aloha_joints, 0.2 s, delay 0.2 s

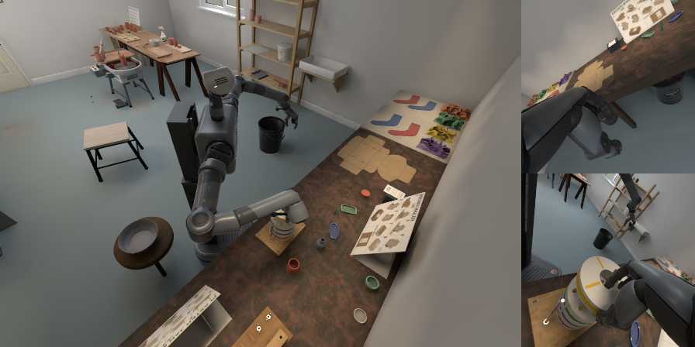R joints -25 86 20 126 119 -67 -61, 386 -319 973, 0 3 -100, 17 99 3, 23, tips 16 19 123, 26 72 125, 6 45 64, -14 43 56. L joints 13 94 -32 86 126 -39 -47, 519 539 907, 3 -4 -100, -90 44 -5, 31, tips 16 -14 123, 26 -78 125, 6 -44 75, -13 -40 66. Torso joints 681. Base. Camera 208 -891 1859, 4 69 -72, 100 -2 4
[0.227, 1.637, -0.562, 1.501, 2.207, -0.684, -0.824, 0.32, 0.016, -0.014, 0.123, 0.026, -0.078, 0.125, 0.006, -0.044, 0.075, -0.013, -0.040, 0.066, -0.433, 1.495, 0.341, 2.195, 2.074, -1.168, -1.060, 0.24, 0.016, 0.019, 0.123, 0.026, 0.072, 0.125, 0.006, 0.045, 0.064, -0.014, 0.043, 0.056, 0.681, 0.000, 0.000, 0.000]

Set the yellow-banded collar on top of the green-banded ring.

[0.226, 1.637, -0.562, 1.501, 2.209, -0.684, -0.825, 0.32, 0.016, -0.013, 0.123, 0.026, -0.079, 0.125, 0.006, -0.044, 0.074, -0.013, -0.040, 0.066, -0.394, 1.479, 0.248, 2.172, 2.059, -1.137, -1.102, 0.08, 0.021, 0.040, 0.119, 0.024, 0.049, 0.118, 0.006, 0.044, 0.064, -0.013, 0.042, 0.056, 0.681, 0.000, 0.000, 0.000]
